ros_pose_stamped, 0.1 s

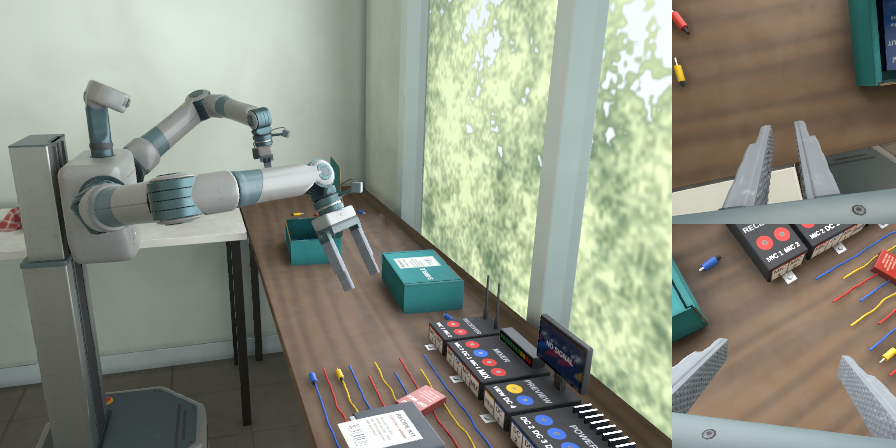R 695 -560 134, 34 -37 -86, -66 -75 7, 120. L 569 255 155, 13 0 -99, -5 -100 0, 24. Base. Camera 388 -1771 655, 19 94 -30, 98 -20 -1
right_pose: {position: {x: 0.6945, y: -0.5601, z: 0.1343}, orientation: {x: 0.907, y: -0.330, z: 0.230, w: 0.122}}
right_gripper: {position: 0.1204}
left_pose: {position: {x: 0.5685, y: 0.2555, z: 0.1554}, orientation: {x: -0.997, y: 0.025, z: -0.067, w: 0.001}}
left_gripper: {position: 0.0238}
base: {forward: 0.0000, left: 0.0000, turn_left: 0.000}

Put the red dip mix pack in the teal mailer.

right_pose: {position: {x: 0.6988, y: -0.6504, z: 0.1313}, orientation: {x: 0.877, y: -0.380, z: 0.256, w: 0.144}}
left_pose: {position: {x: 0.5684, y: 0.2551, z: 0.1556}, orientation: {x: -0.997, y: 0.024, z: -0.067, w: 0.001}}
